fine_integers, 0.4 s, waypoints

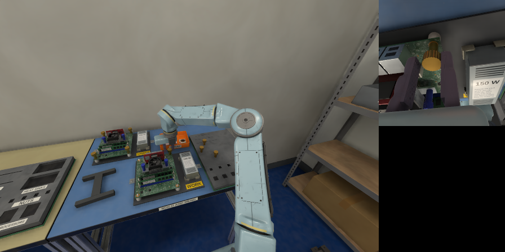R 576 98 47, 0 0 -100, 3 -100 0, 28. Camera 26 160 526, 82 -23 -53, -28 -96 0
57596,9821,4697,31399,478,48,2845

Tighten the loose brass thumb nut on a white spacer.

57644,9967,4703,31399,801,-31,0
